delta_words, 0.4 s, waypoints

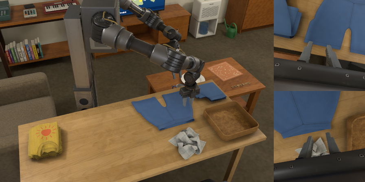R 310 1115 1221, 1 100 0, 94 -1 35, 35. L 281 1127 1505, 17 87 -47, -94 0 -35, 36. Base. Camera 2037, 0 64 77, 100 0 0

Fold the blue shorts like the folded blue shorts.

R left 1 near 1 cw 1 L near 2 cw 1 B500500509
